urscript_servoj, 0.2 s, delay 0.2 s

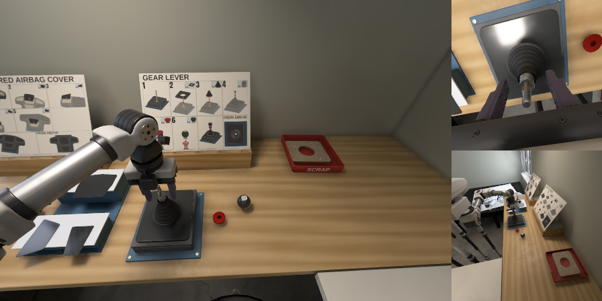R joints -101 101 77 122 74 95 -35, 548 241 146, 0 0 -100, 20 -98 0, 58. Torso joints 614. Base. Camera 254 13 576, 76 12 -63, 15 -99 0
servoj([-1.7636, 1.7605, 1.3459, 2.1367, 1.2844, 1.6549, -0.6098])
rq_move(121)
set_torso([0.614])
set_base([0.000, 0.000, 0.0000])

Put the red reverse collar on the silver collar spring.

servoj([-1.7620, 1.7859, 1.3033, 2.1152, 1.2419, 1.6812, -0.6035])
set_base([0.000, 0.000, 0.0002])
